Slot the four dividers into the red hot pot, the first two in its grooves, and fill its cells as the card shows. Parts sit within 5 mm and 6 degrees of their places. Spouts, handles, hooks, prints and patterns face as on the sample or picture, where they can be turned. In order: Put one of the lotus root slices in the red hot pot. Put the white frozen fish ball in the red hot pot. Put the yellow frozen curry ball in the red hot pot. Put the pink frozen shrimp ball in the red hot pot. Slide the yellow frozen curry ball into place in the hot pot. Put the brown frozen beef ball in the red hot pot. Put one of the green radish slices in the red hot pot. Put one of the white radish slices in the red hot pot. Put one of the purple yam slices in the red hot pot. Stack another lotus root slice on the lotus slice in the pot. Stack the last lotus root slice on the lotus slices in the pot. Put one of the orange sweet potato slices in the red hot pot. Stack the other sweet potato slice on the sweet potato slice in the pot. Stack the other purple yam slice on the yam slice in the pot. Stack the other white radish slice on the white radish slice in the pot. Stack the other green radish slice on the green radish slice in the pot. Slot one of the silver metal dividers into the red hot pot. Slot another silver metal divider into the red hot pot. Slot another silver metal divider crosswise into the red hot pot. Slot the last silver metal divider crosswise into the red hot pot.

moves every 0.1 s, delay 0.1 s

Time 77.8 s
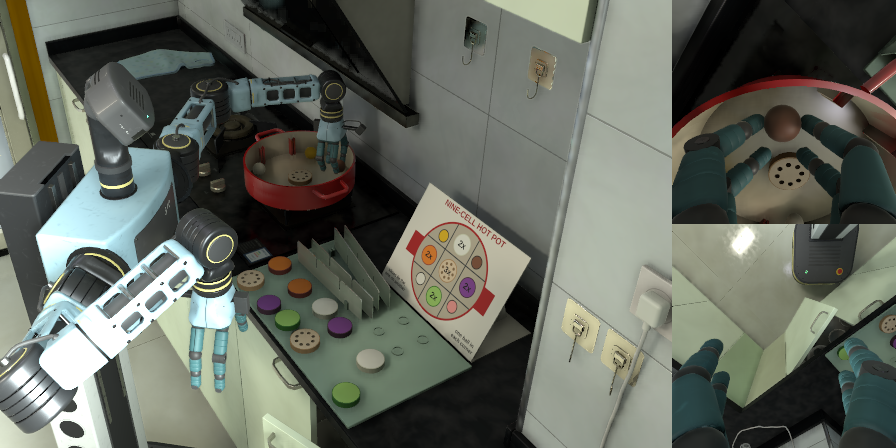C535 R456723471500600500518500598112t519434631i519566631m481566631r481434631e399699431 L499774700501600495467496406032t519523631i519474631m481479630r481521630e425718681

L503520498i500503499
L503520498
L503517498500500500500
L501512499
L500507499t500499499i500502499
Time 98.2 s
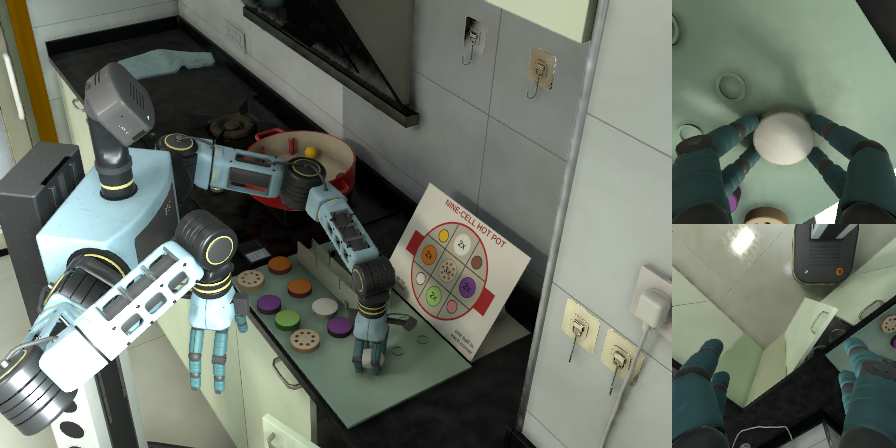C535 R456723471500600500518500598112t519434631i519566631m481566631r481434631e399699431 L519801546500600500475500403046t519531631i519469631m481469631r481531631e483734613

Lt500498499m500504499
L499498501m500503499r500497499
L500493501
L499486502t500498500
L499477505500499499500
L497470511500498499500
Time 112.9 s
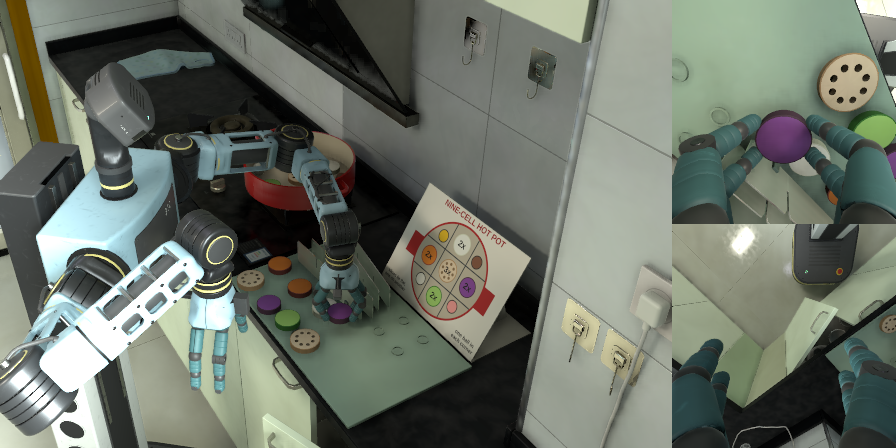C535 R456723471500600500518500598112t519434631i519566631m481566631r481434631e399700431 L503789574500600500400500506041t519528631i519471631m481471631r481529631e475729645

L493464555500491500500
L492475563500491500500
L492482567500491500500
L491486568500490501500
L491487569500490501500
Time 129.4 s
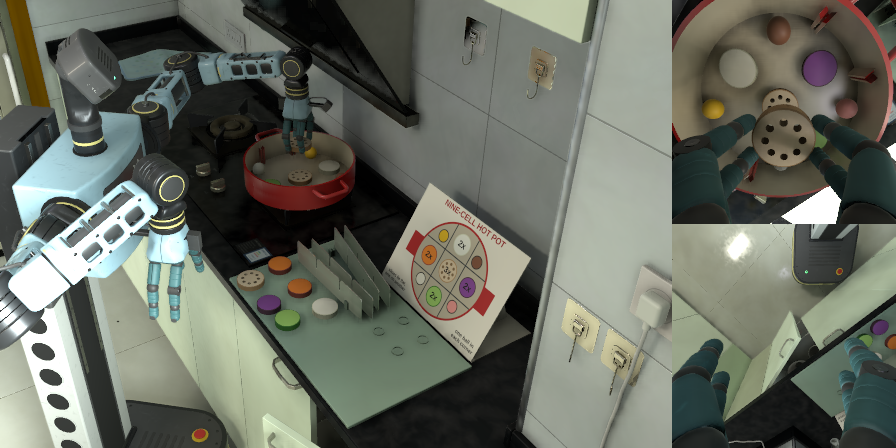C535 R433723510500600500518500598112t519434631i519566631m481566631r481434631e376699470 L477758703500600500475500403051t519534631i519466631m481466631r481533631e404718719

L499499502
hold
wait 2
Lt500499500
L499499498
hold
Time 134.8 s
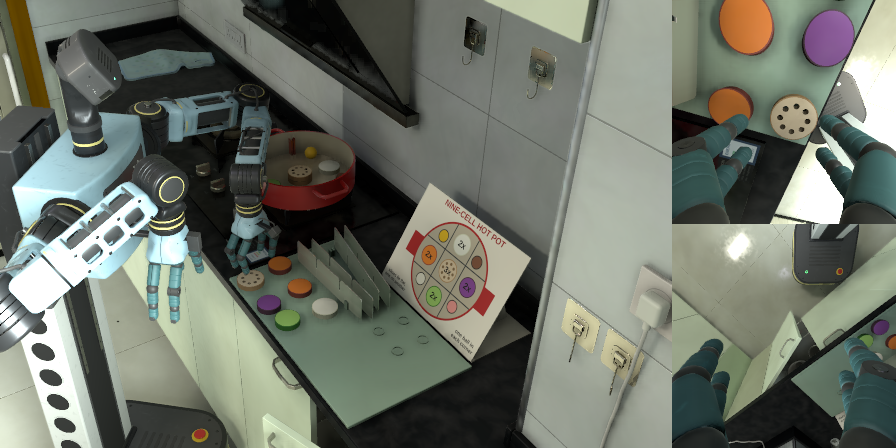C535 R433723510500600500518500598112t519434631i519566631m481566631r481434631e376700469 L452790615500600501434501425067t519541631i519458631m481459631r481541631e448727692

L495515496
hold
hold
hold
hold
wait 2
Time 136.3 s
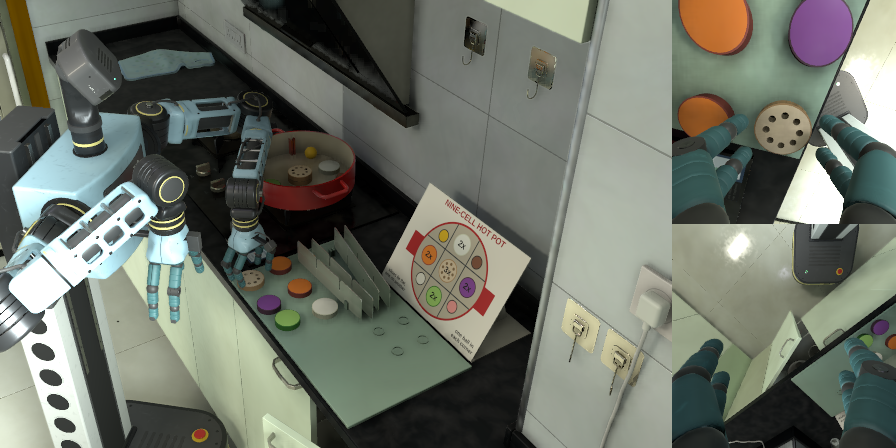C535 R433723510500600500518500598112t519434631i519566631m481566631r481434631e376700470 L450796614500600500432500426067t519541631i519458631m481459631r481541631e449731689

L499512501
hold
hold
Lt500494500i500505500m500505500r500494500
hold
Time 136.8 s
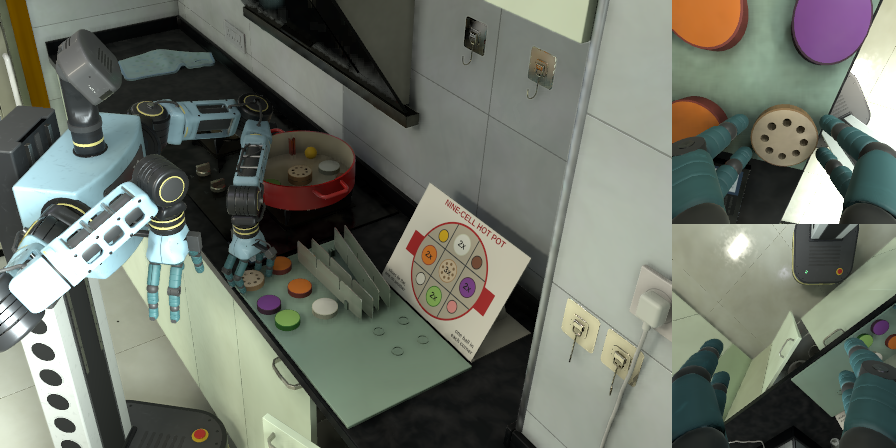C535 R433723510500600500518500598112t519434631i519566631m481566631r481434631e376700470 L450801614500600500432500426067t519541631i519458631m481459631r481541631e448733689

Lt500495500i500505500m500505500
Lt500495500i500505500m500505500r500495500
Lt500495500i500505500m500505500r500495500
Lt500500501i500505500m500501500r500495500
Lt500498500i500503500m500503500r500497500
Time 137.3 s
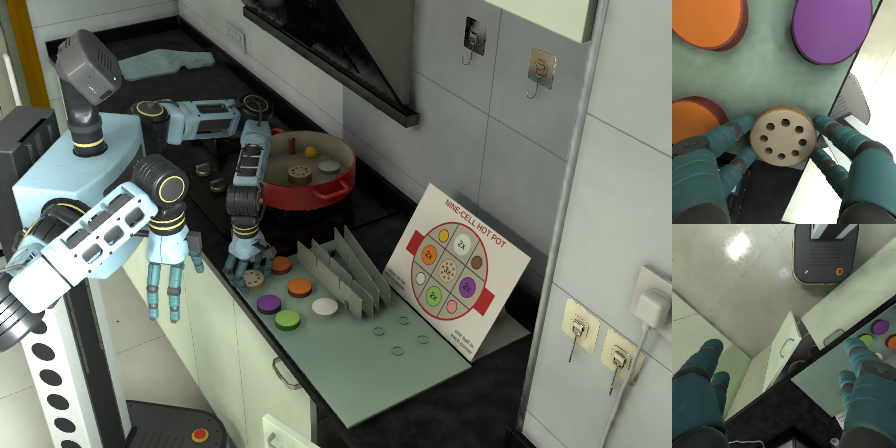C535 R433723510500600500518500598112t519434631i519566631m481566631r481434631e376700470 L450801614500600500432500426055t519535631i519464631m481464631r481535631e448733689

Li500503500m500504500
L499499501
L499494501
L499487501
L501474503500501500500
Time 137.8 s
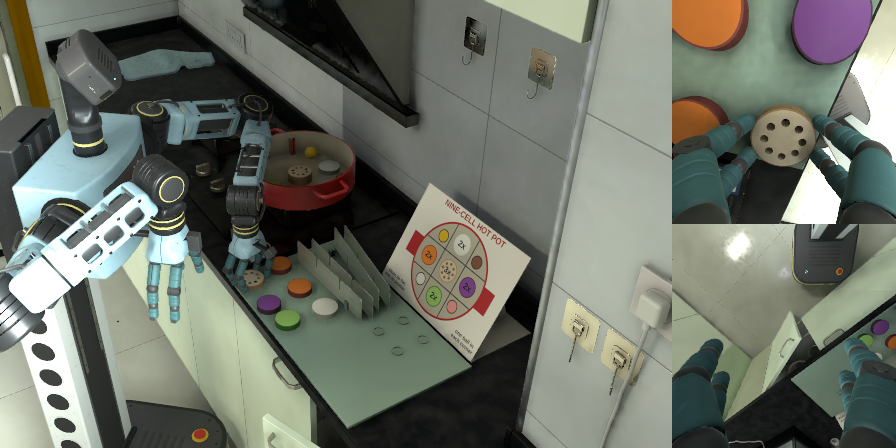C535 R433723510500600500518500598112t519434631i519566631m481566631r481434631e376700470 L450801614500600500432500426053t519534631i519465631m481465631r481534631e448733689

L503464507
L512457518
L519457530500502501500e482475527
L525458541
L526460548500503500500
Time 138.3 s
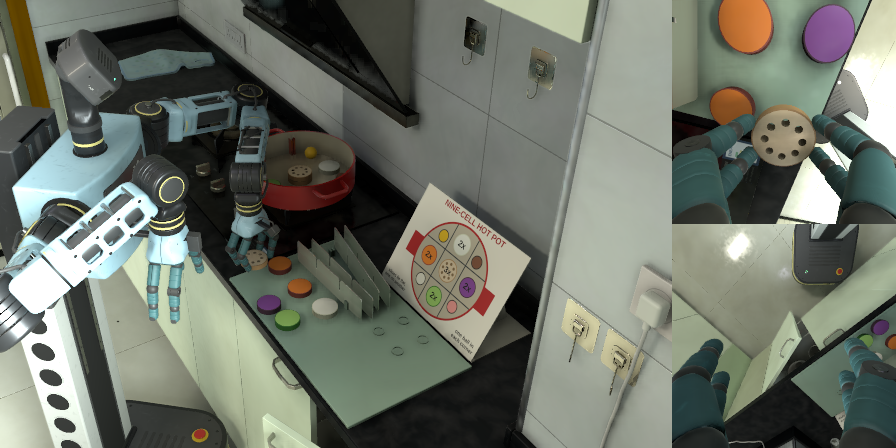C535 R433723510500600500518500598112t519434631i519566631m481566631r481434631e376700469 L453786619500600500431500427052t519534631i519465631m481465631r481534631e445726695

L524461551501503500500
L521463554501503500500
L517466556501503500500
L514470559501504500500
L513478562501504500500
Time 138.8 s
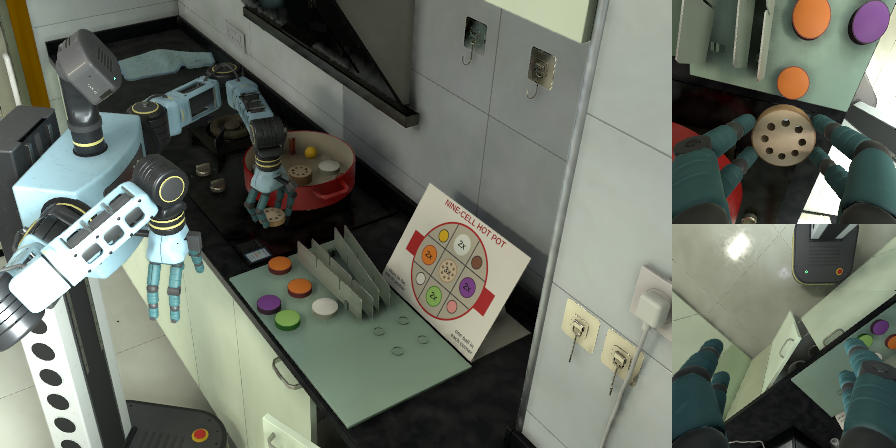C535 R433723510500600500518500598112t519434631i519566631m481566631r481434631e376700469 L463770640500600499428500430052t519534631i519465631m481466631r481534631e430719709

L513485565501504500500
L513492567501503500500
L513496568501503500500
L513499568
L513500568501503500500
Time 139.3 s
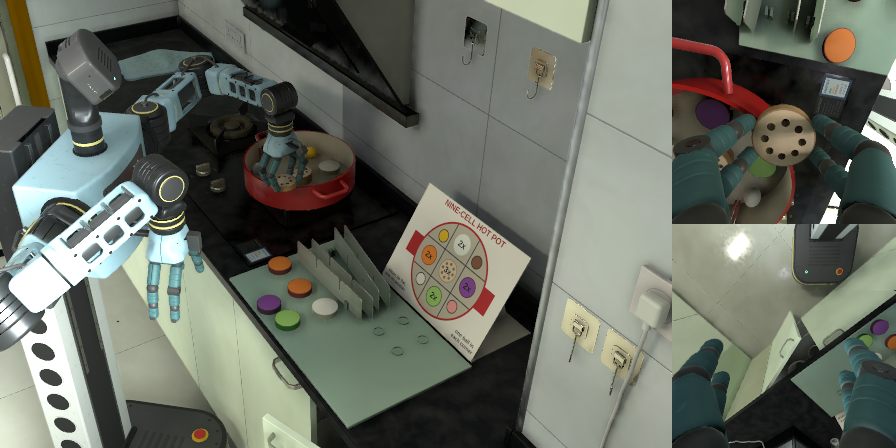C535 R433723510500600500518500598112t519434631i519566631m481566631r481434631e376700469 L469764664500600499425499434052t519534631i519465631m481466631r481534631e412718717

L513501568
L512502567501503500500
L511506562
L510511553502502500500
L506514537
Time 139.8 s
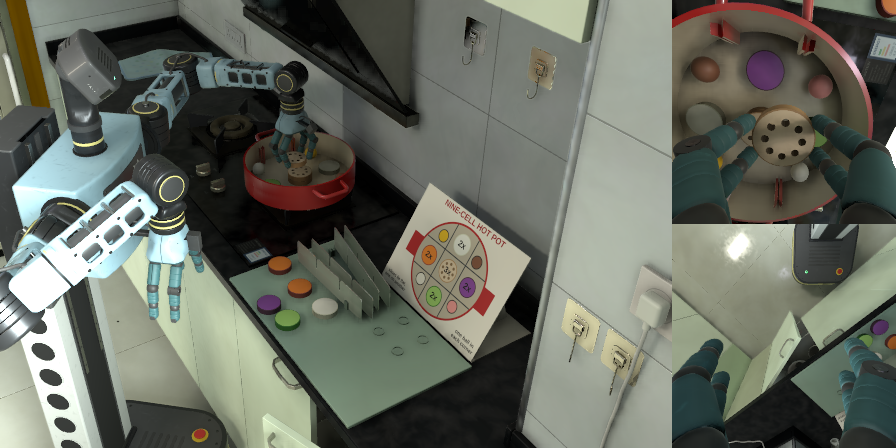C535 R433723510500600500518500598112t519434631i519566631m481566631r481434631e376700469 L475764695500600498422499437052t519534631i519465631m481466631r481534631e402718719

L504515522
L501510510501501500500e500504501
hold
hold
L499500500
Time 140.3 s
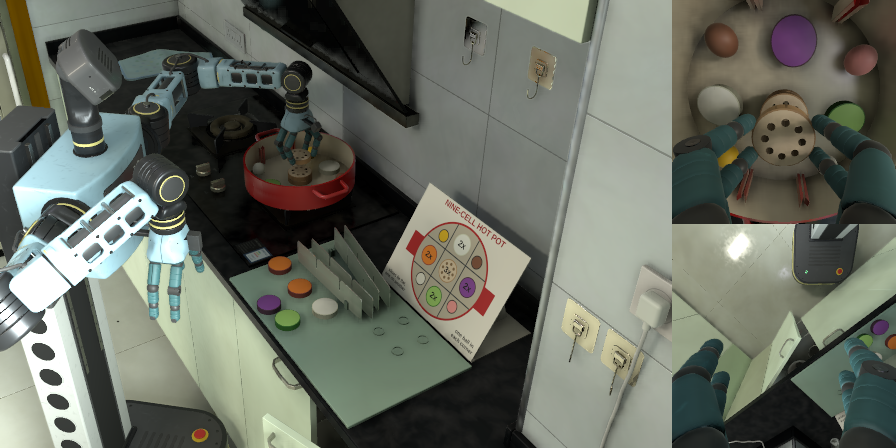C535 R433723510500600500518500598112t519434631i519566631m481566631r481434631e376700470 L477769705499600500421499438052t519534631i519465631m481466631r481534631e402719719

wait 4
L499499499
hold
hold
L499504499
L499510498
L499517498500500499500
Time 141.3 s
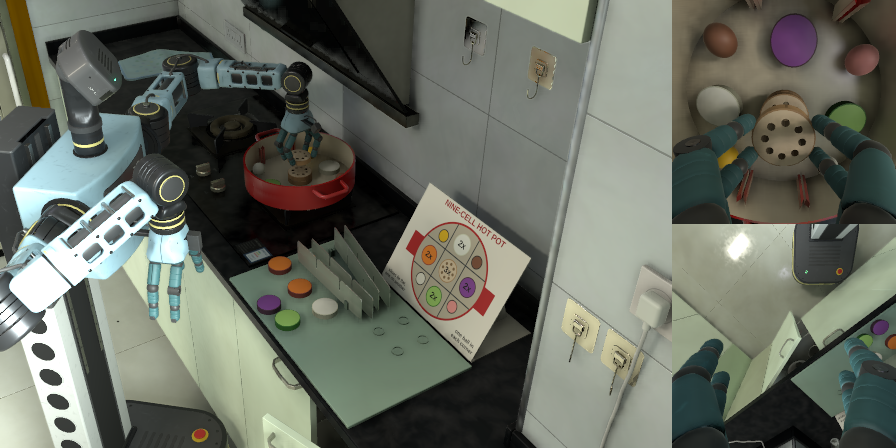C535 R433723510500600500518500598112t519434631i519566631m481566631r481434631e376700470 L477770705499600500421500438052t519534631i519465631m481466631r481534631e402719719

L499521499
L498519499
L499515499m500501500
Lt500499500i500501500r500499500
Lt500501500i500499500m500499500r500501500
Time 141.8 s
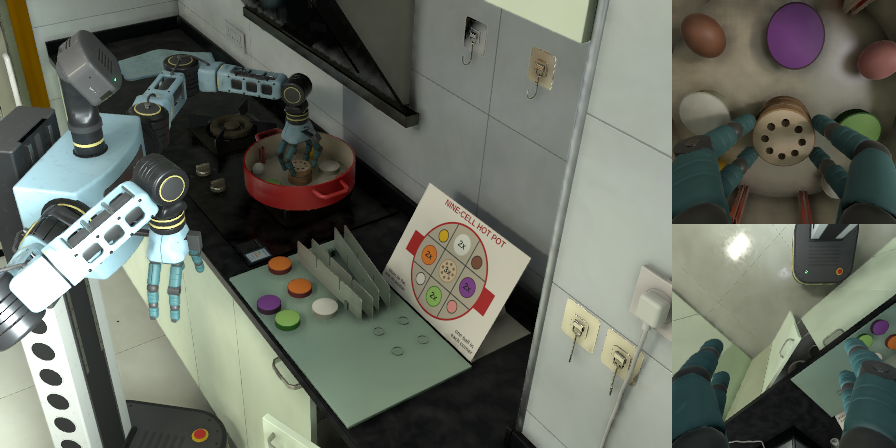C535 R433723510500600500518500598112t519434631i519566631m481566631r481434631e376700470 L477778705500600500421500438052t519534631i519465631m481466631r481534631e401719720

L499500500t500504500i500496500m500497500r500504500
Lt500506500i500494500m500494500r500506500
hold
Li500497500m500497500
Li500499500
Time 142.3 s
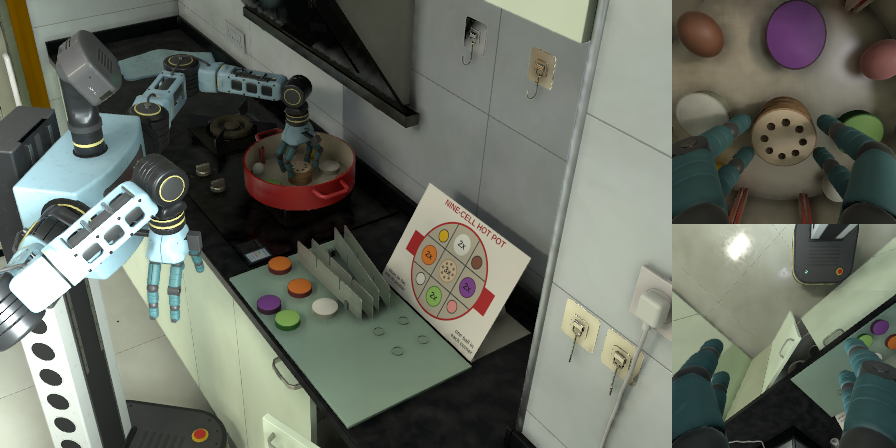C535 R433723510500600500518500598112t519434631i519566631m481566631r481434631e376700470 L477778705500600500421500438063t519539631i519460631m481460631r481539631e402719720

L499498499
L499493499
L499487499
L499476498500503500500
L499467493500507500500r500499500
L499465479500511500500t500497500i500504500m500503500r500496500
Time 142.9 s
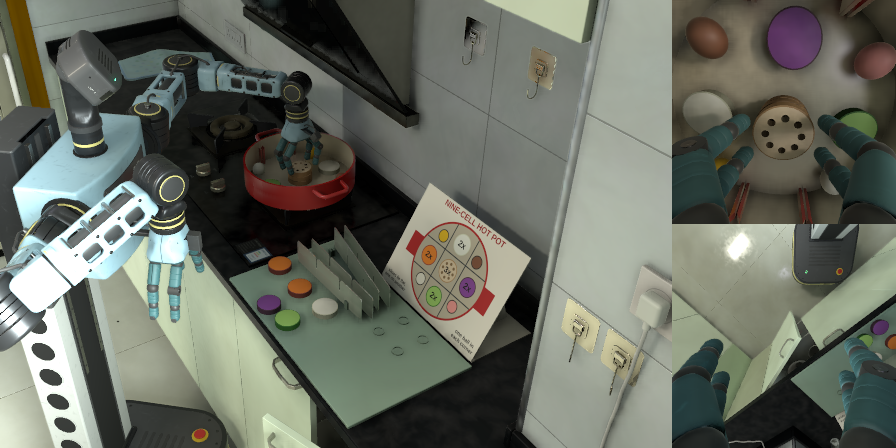C535 R433723510500600500518500598112t519434631i519566631m481566631r481434631e376700470 L477775704500600500421500439063t519540631i519460631m481460631r481540631e401719720

L500470464500515500500i500503500r500497500
L500481449500517500500i500504500m500504500r500496500
L500490439500519501500i500501500m500500499r500499500
L500496434500520501500m500501500
L500499432500521500500r500501500e535499490
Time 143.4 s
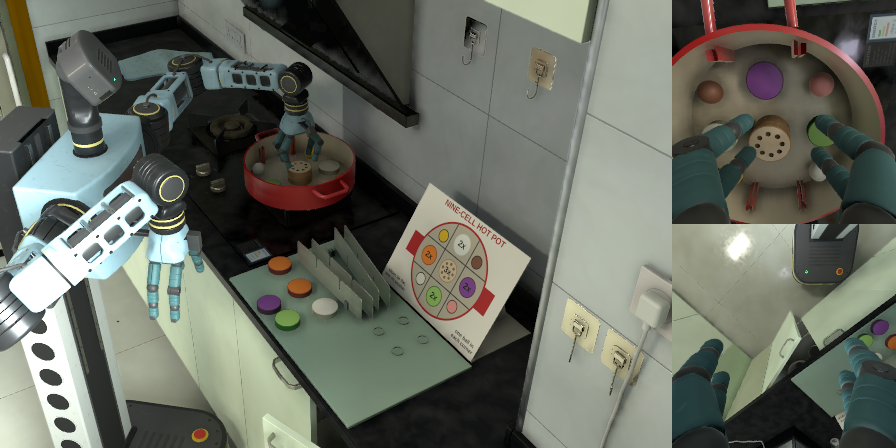C535 R433723510500600500518500598112t519434631i519566631m481566631r481434631e376700470 L477764689500600500410500457057t519537631i519463631m481463631r481536631e407719719

Re499499499 L501500433500522500500e537497487
L500502434499523500500
L500504436499523500500
L500507438499523500500
L501510439499522500500
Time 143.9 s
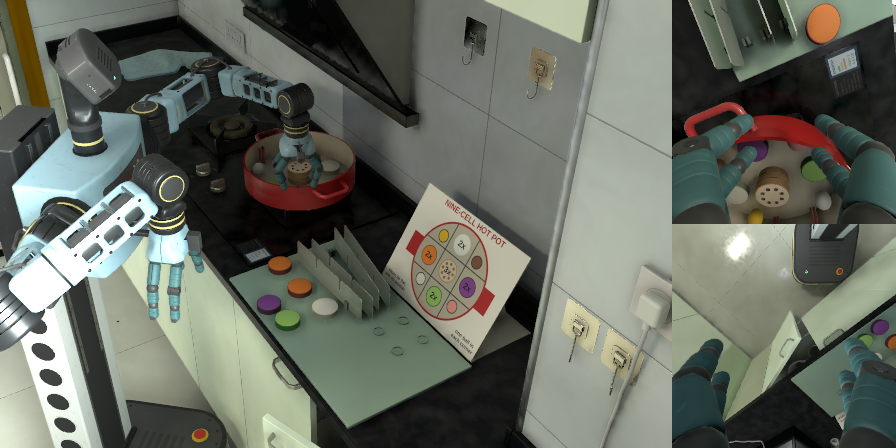C535 R433723510500600500518500598112t519434631i519566631m481566631r481434631e376700469 L478764664500600501401500485057t519537631i519463631m481464631r481537631e423718713

L501514440499522500500e541502472
L500517440499522500500e541503468
L500521440499523500500e538504465
L500524440499523500500
L501528439499522499500
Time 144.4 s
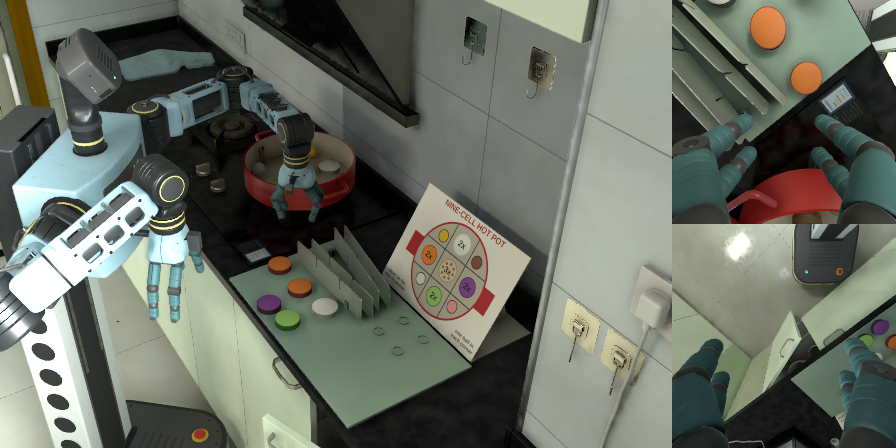C535 R433723510500600500518500598112t519434631i519566631m481566631r481434631e376700469 L479770635500600501402499521057t519537631i519463631m481464631r481537631e440719701

L500533441499520499500
L500537445499519499500
L500541456499518500500
L500542468499516500500e513515471
L500536482499512499500
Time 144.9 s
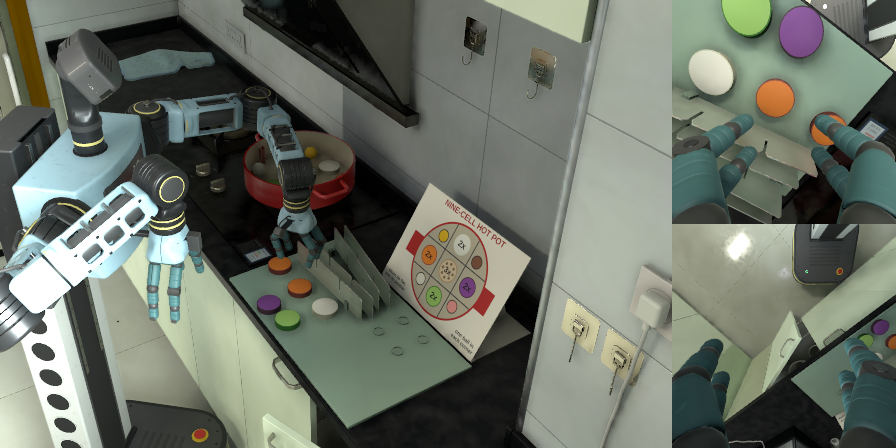C535 R433723510500600500518500598112t519434631i519566631m481566631r481434631e376700469 L479784611500600501413499550057t519537631i519463631m481464631r481537631e454725682

L500526492499508499500
L500514498
L499506501
L499502501
hold
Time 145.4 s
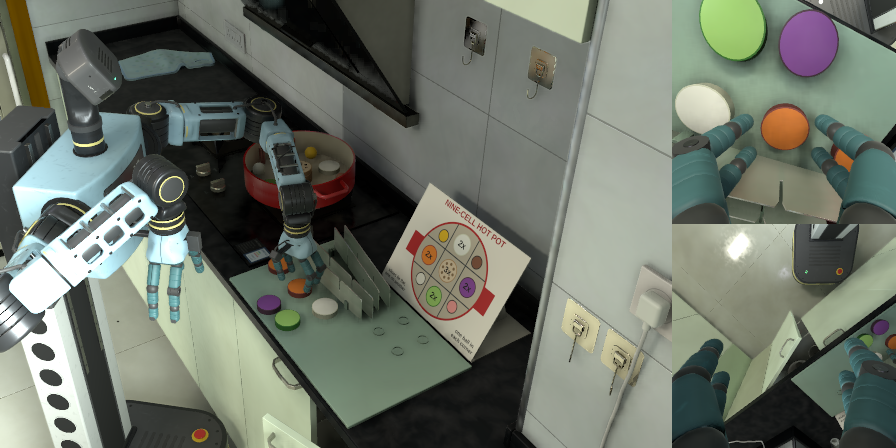C535 R433723510500600500518500598112t519434631i519566631m481566631r481434631e376700469 L480795606500600500420500560057t519537631i519463631m481464631r481537631e455729677

hold
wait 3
L500499502
hold
hold
L499500501
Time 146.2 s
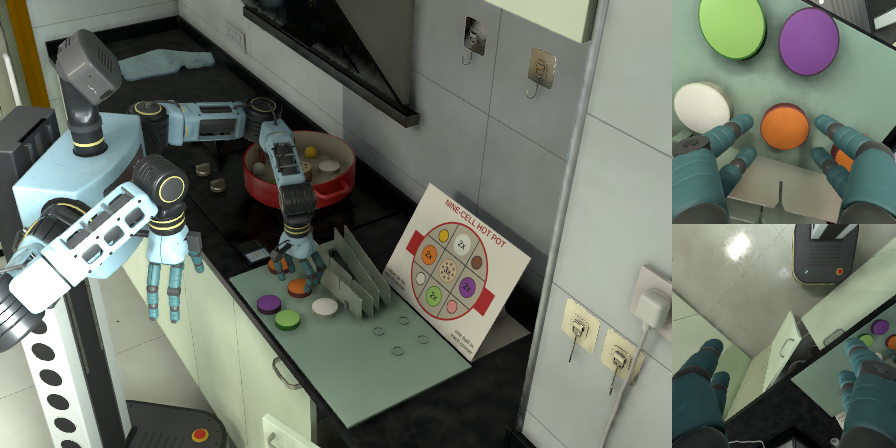C535 R433723510500600500518500598112t519434631i519566631m481566631r481434631e376700469 L480795606500600500420500559057t519537631i519463631m481464631r481537631e455729678

L499500501
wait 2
L499505501
L499511502
L498516502
L499516502
L499512501
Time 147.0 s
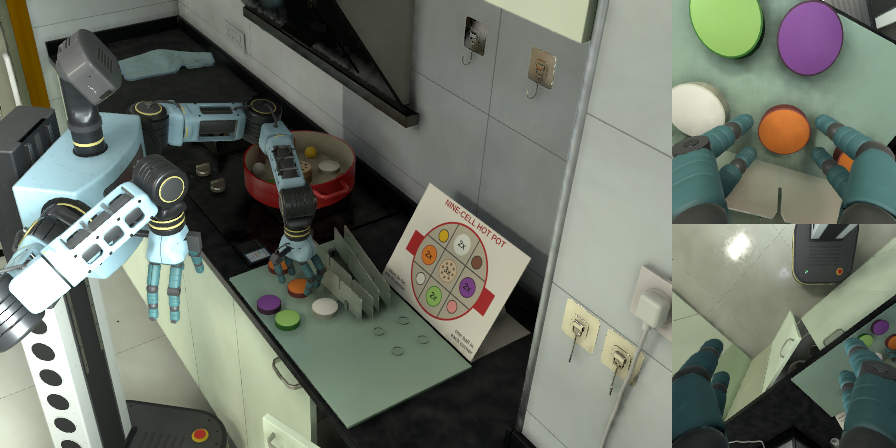C535 R432723510500600500518500598112t519434631i519566631m481566631r481434631e376700469 L480797606500600500420500559057t519537631i519463631m481464631r481537631e455730678

hold
hold
Lt500495500i500505500m500505500r500495500
hold
Lt500495500i500505500m500505500r500495500
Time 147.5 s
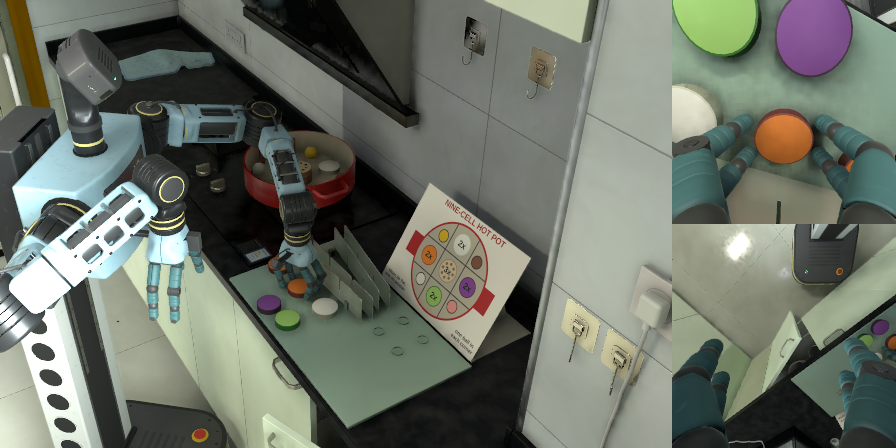C535 R433723510500600500518500598112t519434631i519566631m481566631r481434631e376700469 L480801606500600500420500559056t519536631i519464631m481464631r481536631e455732678

Lt500495500i500505500m500505500r500495500
Lt500495500i500505500m500506500r500495500
Lt500498500i500505500r500495500
Lt500498499i500503499m500504499r500497499
Li500504499r500497499
L499499501i500503499
L499493501
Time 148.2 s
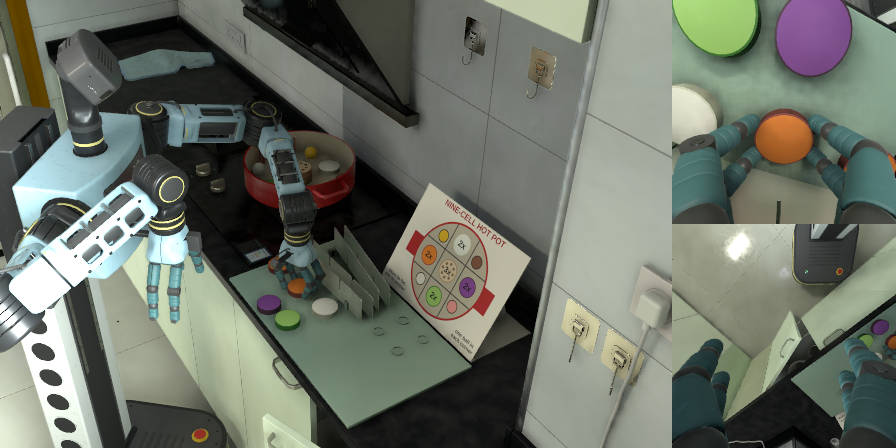C535 R433723510500600500518500598112t519434631i519566631m481566631r481434631e376700469 L480801606500600500420500559044t519530631i519470631m481470631r481530631e455732678

L499486501
L499475504500497500500
L498466510500494500500
L496460524501491500500
L495457538501489500500
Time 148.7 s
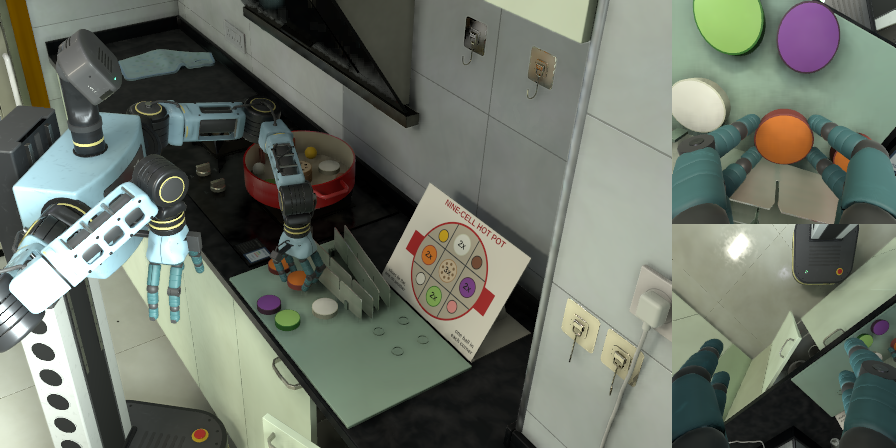C535 R433723510500600500518500598112t519434631i519566631m481566631r481434631e376700469 L479794607500600500418500557044t519530631i519470631m481470631r481530631e455729679

L493458551501488501500
L493460558500486501500e471480545
L492463561501485501500
L492465562501483501500
L491468563501482501500
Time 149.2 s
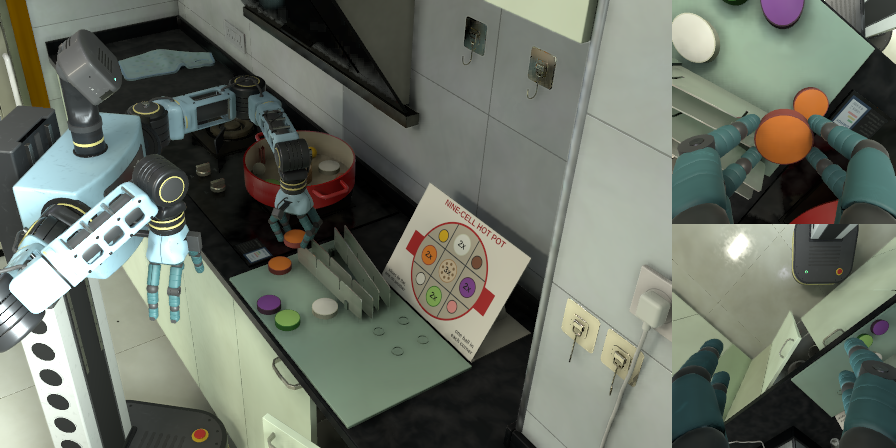C535 R433723510500600500518500598112t519434631i519566631m481566631r481434631e376700469 L477778625500600500410500544044t519530631i519470631m481470631r481530631e444721696

L491472565501481501500
L491477567502481500500
L491482568502480501500
L491488569502480501500
L491492570501479501500
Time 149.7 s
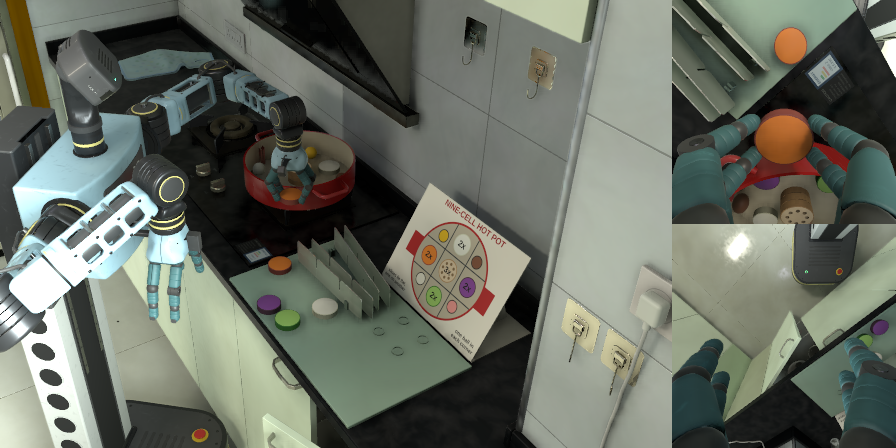C535 R433723510500600500518500598112t519434631i519566631m481566631r481434631e376700470 L474765654500600501401500516044t519530631i519470631m481470631r481530631e425719712

L491496571501480500500
L490498571502480500500
L490500571502480500500
L490500571502481500500
L491500571502482500500
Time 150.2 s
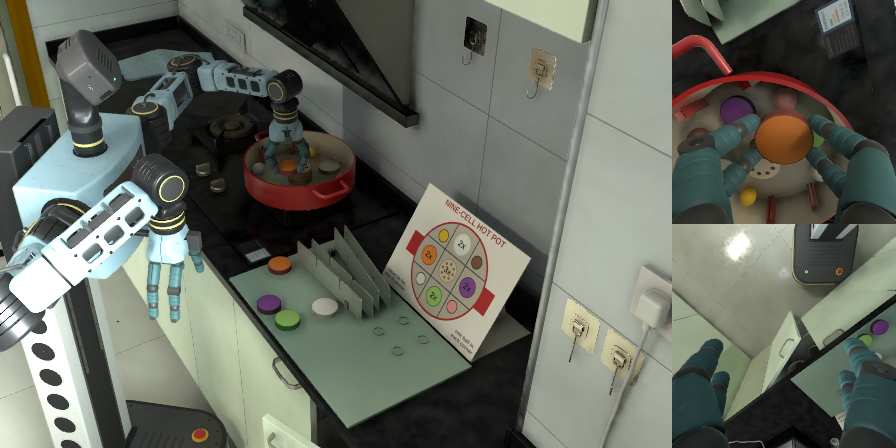C535 R432723510500600500518500598112t519434631i519566631m481566631r481434631e376700470 L470763684499600501401499486044t519530631i519470631m481470631r481530631e404719719

Re500500499 L491500571502482500500e473502502
L491505570502483500500
L491511567502483500500
L492522556502484500500
L493529543502486500500
